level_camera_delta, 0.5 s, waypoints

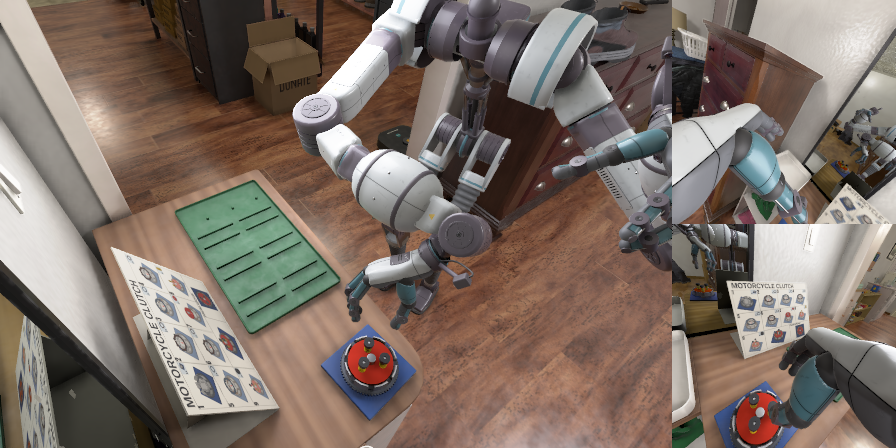R 121 706 397, -12 94 -32, -96 -4 26, 62, tips 21 17 153, 34 99 155, 9 99 155. L 381 342 382, -82 54 -19, -17 9 98, 119, tips 21 14 152, 30 -130 154, 6 -130 154. Base. Camera 899, 4 73 68, 100 -5 0

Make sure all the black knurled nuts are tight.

done
